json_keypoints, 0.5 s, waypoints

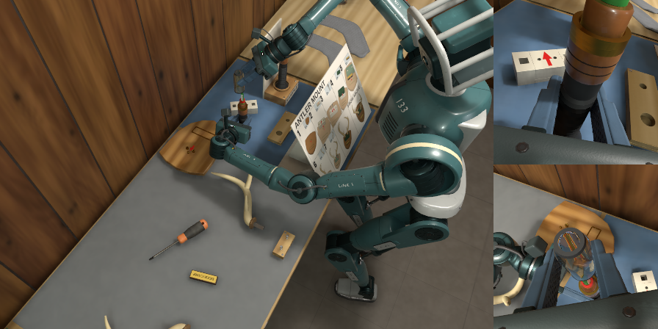R 592 -24 276, 70 34 -63, 43 -90 -1, 32. L 588 -30 81, -10 -94 -34, -99 11 0, 30. Base. Camera 294 907 1187, 17 -55 -82, -96 -27 -1
{"right": {"points": [508.3, -64.0, 351.2, 581.3, -0.4, 275.8, 603.4, -46.9, 275.5]}, "left": {"points": [600.6, 82.2, 121.6, 563.7, -27.5, 81.3, 612.9, -32.8, 81.2]}, "base": [0.0, 0.0, 0.000]}

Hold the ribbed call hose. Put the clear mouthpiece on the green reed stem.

{"right": {"points": [498.7, -66.7, 316.3, 578.4, -17.3, 240.7, 587.0, -35.5, 240.6]}, "left": {"points": [599.6, 82.9, 121.7, 578.3, -28.8, 82.0, 598.7, -30.8, 82.0]}}
